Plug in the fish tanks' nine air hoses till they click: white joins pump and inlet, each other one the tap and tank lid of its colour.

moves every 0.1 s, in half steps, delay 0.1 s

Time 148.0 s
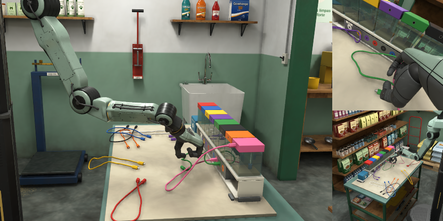C514 R526637579493597523596500529007t522537628i524575631m508552590r486548580e420575577

hold
R499502504
R494506526500494500500
R488514547500490500500
R489530545500490500500
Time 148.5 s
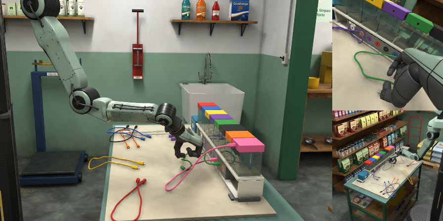C514 R525638582493597523595500531007t522537628i524575631m508552590r486548580e420575577

R491544531500494500500
R496544515
R498540503
R501522498500500500500
hold
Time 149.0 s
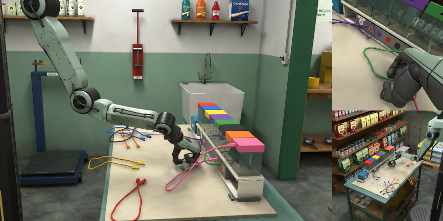C514 R523648588491597523594500535007t522537628i524575631m508552590r486548580e420576579

hold
hold
hold
hold
Rt500502501i500496500
Rt500504501i500495500
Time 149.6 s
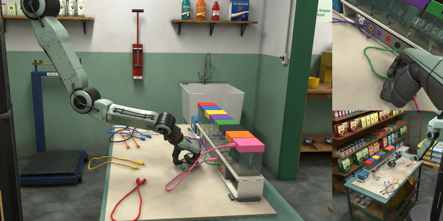C514 R524648588492597523594500535007t522537628i524575631m508552590r486548580e420576579

Ri500495500
Rt500504500i500495500
Rt500503500i501495500
Rt500504500i501495500
Rt500504499i501495499
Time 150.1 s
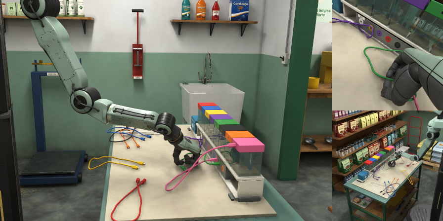C514 R524648588492597523594500535000t522543629i525567631m508552590r486548580e420576579

Rt500505499i500494499
Rt500505499i500497499
Rt501511494i502489494m500500498r500500498
Rt504522486i505479485m500500496r500500496
Rt505529479i507473478
Rt505528480m500500496r500500496
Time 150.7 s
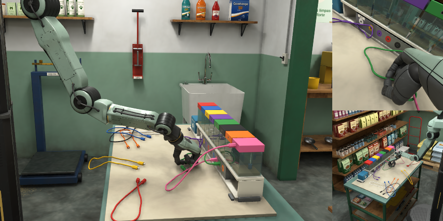C514 R524648588492597523594500535000t522546629i525564631m508552587r486548578e420576579

Rt505526483i506476482m500500496r500500497
Rm500500496r500500497
Rm500500496r500501497
Ri506476481m500500496r500501497
Rm500500496r500501497
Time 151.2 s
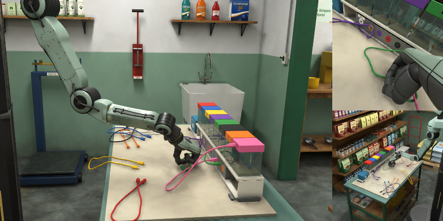C514 R524648588491597523594500535000t522549627i525561630m508552581r486549573e420576579

Rr500501497
Rm500501498r500501497
hold
Rm500501499r500501498
Rm500501499
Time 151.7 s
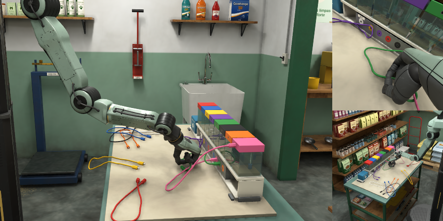C514 R524648588492597523594500535000t522549627i525561630m508553577r486551568e420576579

hold
R500494497
R502484491
R504476485500502500500
R507470482500504500500
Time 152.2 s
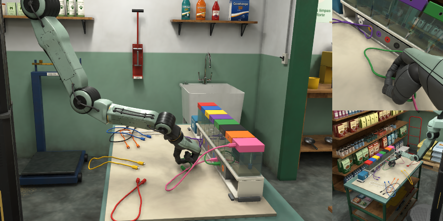C514 R524647587491597523594500535000t522549627i525561630m508554576r486552567e420576579

R508470473500504500500
R512472463500506500500
R513480452
R516488441500504500500
R516494436500504500500
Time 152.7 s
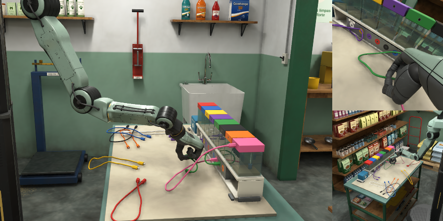C514 R526639578493597523595500531000t522549627i525561630m508554576r486552567e422574576

R516498436
R514496434
R513488436
R507478444
R502464456
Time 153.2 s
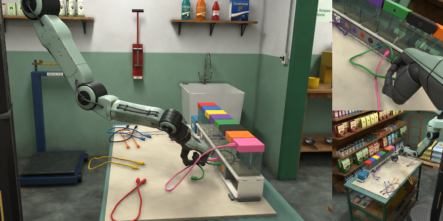C514 R531638560493597524596500529000t522549627i525561630m508554576r486552567e429568567

R499456469
R495454483
R494460495
R494466498
R497476498
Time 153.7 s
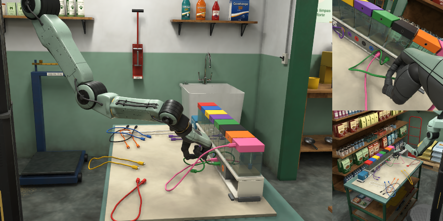C514 R530627553493597523596499529000t522549627i525561630m508554576r486552567e429567564

R498490499
hold
hold
hold
hold
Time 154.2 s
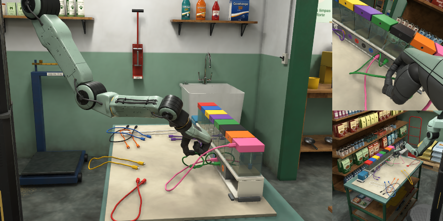C514 R530624553493597523596500529000t522549627i525561630m508554576r486552567e429568564

R482498503502510501500
R462498506502522501500
R447500509503528500500
R438500510504534501500
R427502511504542501500
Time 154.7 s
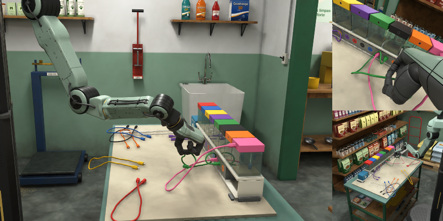C514 R523624554496597525599500516000t522549627i525561630m508554576r486552567e419574568

R423504513506548499500
R421508516506552499500
R419512517506554499500
R418518519506556499500
R421524519506556499500
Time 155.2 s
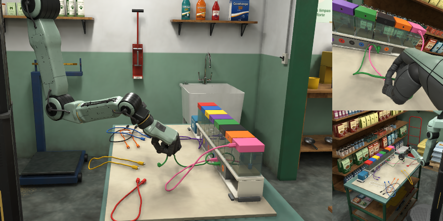C514 R502625557510595529595499469000t522549627i525561630m508554576r486552567e390585583

R429536518504552498500
R439556515504544498500
R453568511501532498500
R472572506500516500500
R488566503500506500500
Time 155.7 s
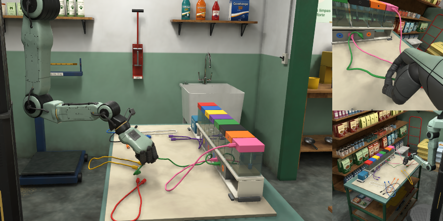C514 R484637561524594525572500431000t522549627i525561630m508554576r486552567e365585594

R494554501
R494538501499500502500
R497518500
hold
hold
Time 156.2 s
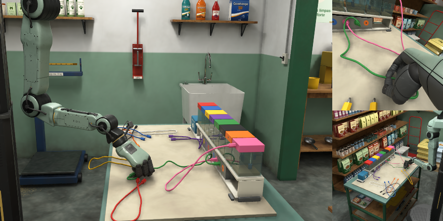C514 R482650562525594524570500429000t522549627i525561630m508554576r486552567e363585594

Rt505525483
Rt503516491i503485489m500500502r500499503
Rt501496501i499508500m500496505r500497507
Rt499478504i496527502m500499508r500498508
Rt499471504i496530503m500498510r500499507
Rt500476502i497522501m500500508r500500506
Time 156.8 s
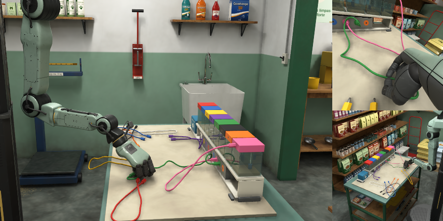C514 R482650562524594524570500429001t522542629i524572631m508551581r486549574e363585594

Rt500487500i499507500m499501505
Rt500493500i500502500
Rm500501501
R500500500t499498501
Rt499500501i499500501
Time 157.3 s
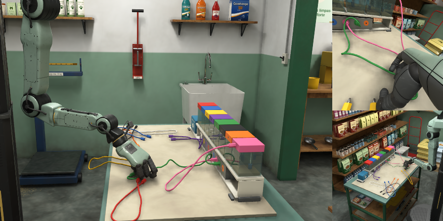C514 R482649562525594524570500429035t522518630i522592632m508552589r486549579e363585594

Ri499499501
Rt499501500i500499500
R500500500t499502500i500498500
Rt499503500
hold
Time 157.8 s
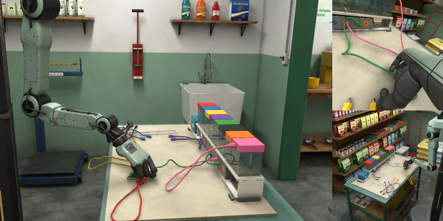C514 R482649562524594524570500429033t521519631i521591632m508553589r486549579e363585594

Rt500502500
hold
R500498500i500501500
R500488500
R500476500
R500462500
R500452500
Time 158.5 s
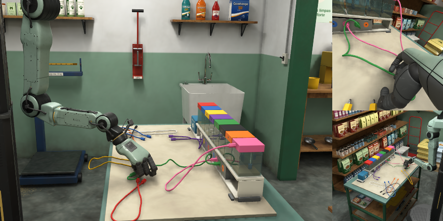C514 R482646562525594524570500429031t521522631i521591633m508553589r486549579e363584595

R500466500
hold
hold
hold
R511500509503502502500t501501498i501499498
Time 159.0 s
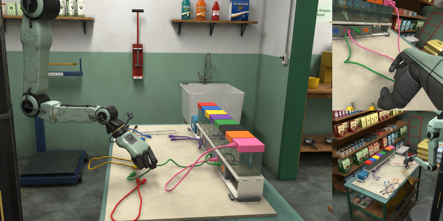C514 R482640562524594524570500429031t521522631i521591633m508553589r486549579e363584595

R525500520507506503500t501505498i501495498
R548500539513514506500t501508498i501492498
R566500558518522509500t501510499i501490499
R575498573518526509500i501490500
R573498582517530508500t500506500i501490500
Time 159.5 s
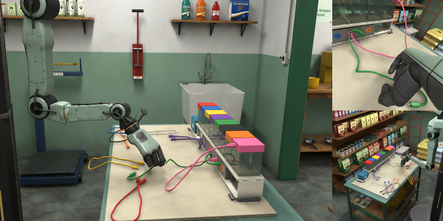C514 R494640572523592531560512421017t522531629i523581630m508553589r486549579e372585591

R567498589516534505500t500506500i501495500
R561496600515534504500i500499500
R549496611512534502500t501504497i502491496m500500498r500500498
R539496618509532502500t500497500i500499500m499500500r500499500
R521498624507528503500t500499501m500500501
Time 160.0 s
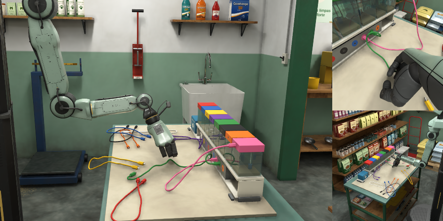C514 R511639600530589534531524408003t523539627i525570628m508553588r486549578e393584592

R504498629505526504500t500501500i500499500m500500501r500500501
R482500629499524504500t501512495i502488495m500500497r500501498
R464502625495520506500t500500501i500501501m500499500r500500501
R446502618494518508500t499498502m500500501r500500501
R434502611492518507500
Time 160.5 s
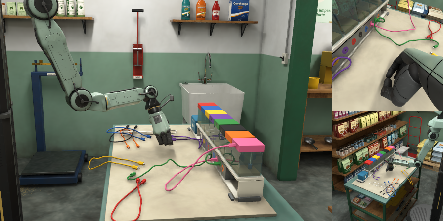C514 R507639635534590525508524403000t523542627i525569629m508552589r486548579e406580605

R425502604489516504500
R417502600489514504500
R409502594489512504500
R403504589490510502500
R400504584490508500500
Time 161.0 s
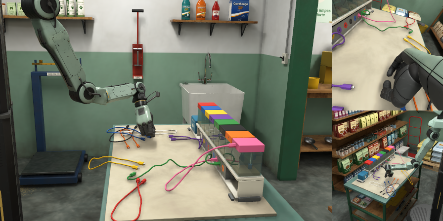C514 R484639663535593510493513401004t522539629i524573631m508552590r486549580e407576622

R396504578490506500500
R400506564490506500500
R411506547490506500500
R436510526492504501500
R465514505495504503500
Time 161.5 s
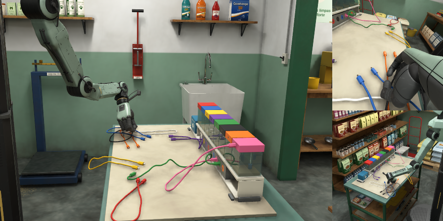C514 R458640680539592498487503401004t522539629i524573631m508552590r486549580e400572636

R484514495496502505500
hold
hold
R501500498
hold
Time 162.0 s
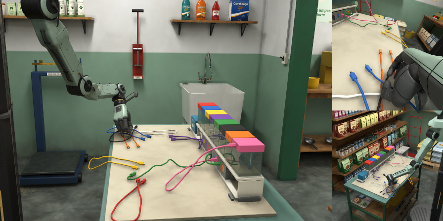C514 R455642680537593495486500401004t522539629i524573631m508552590r486549580e399571638

R513502493
R535504482
R548510475
R550518473
R540524478500498500500
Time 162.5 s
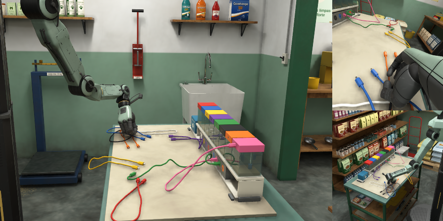C514 R463644676537593495486500401004t522539629i524573631m508552590r486549580e402571637

R528530484
R515528491
R505524497
R500516500
hold
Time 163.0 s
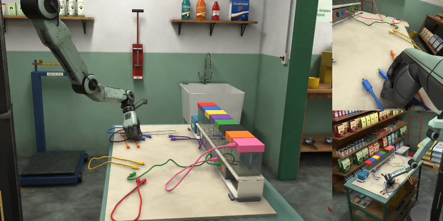C514 R468650673537593495487500401004t522540628i524573630m508552590r486549580e406569638

Ri499500500
Rt500499502
R498510499t500500502
Rt500503502i500497501
R498508499t500503501i500496501
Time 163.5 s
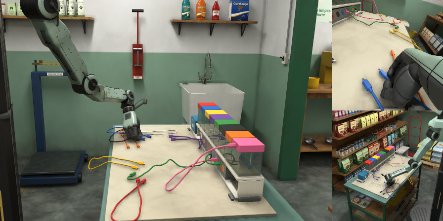C514 R468650673537593495487500401003t522540628i524573630m508552590r486549580e406569638

R500508497t500503501
Rt500504500i500499500
hold
hold
hold
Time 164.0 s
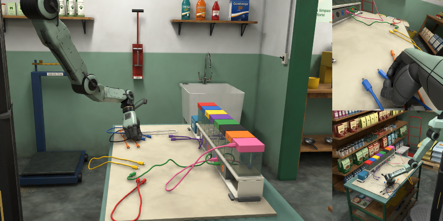C514 R468650673537593495487500401001t523542628i524573631m508552590r486549580e406569638

Rt499503500
hold
hold
Rt500503500
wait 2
Rt499503500
R500504497
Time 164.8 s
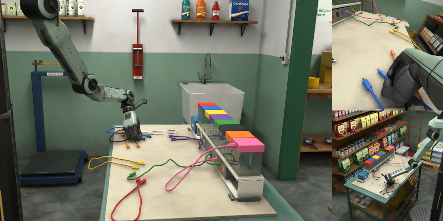C514 R468650673537593495487500401000t523543628i524573631m508552590r486549580e406569638

R500496497t499500500
R500480497t500502498i501496498m500500499r500500499
R498460499t501502498i501495498m500500498r500500498
R498454499t501503498m500500497r500500497
R498458499t500503499i500497499
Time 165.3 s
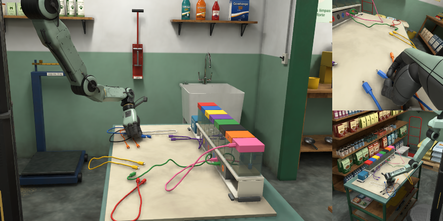C514 R468645673537593495487500401000t523545627i525569629m508552588r486549579e404571636

R500470500t500503499i500497499m500500498r500500498
Rt500498502i500501502m500500503r500500503
Rt500500502i500498502
Rt499502502i500497501
Rt499500501i500498500
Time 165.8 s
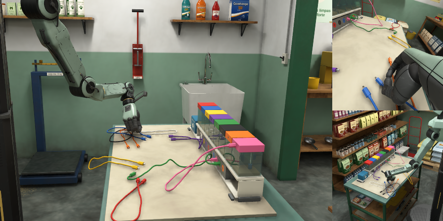C514 R468639673537593495487500401000t523547628i525567631m508552589r486548579e404571634

R491500505500498497500t500494500i499506500
R477500510497496495500t500491500i499508500
R455500518495490491500
R433500529494486485500
R440508524493488487500t500499500
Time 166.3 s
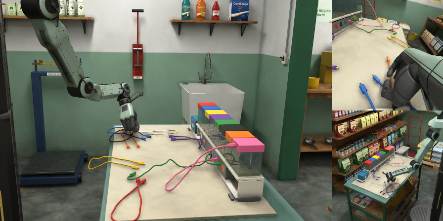C514 R463639675541591495491498400003t522540629i524572631m508552589r486549580e400573634

R465520508495494493500
R490518500
R498510499499500502500
hold
R500500500
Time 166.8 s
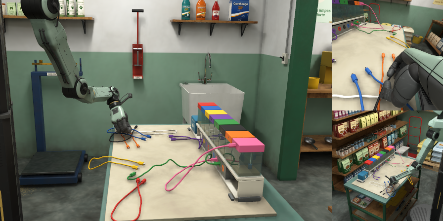C514 R454642678547588494496495400004t522539629i524573631m508553589r486549580e394573635

hold
R522500505500498500500t500498500i500502500
R556504514500494500500
R577510518500492500500
R583516521500490500500
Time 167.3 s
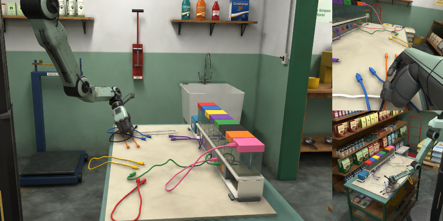C514 R460642679547588494498494400006t522538629i524574631m508552589r486549580e397571638

R567524518500490500500
R546528513
R525528507
R509524502503498500500
R500516500
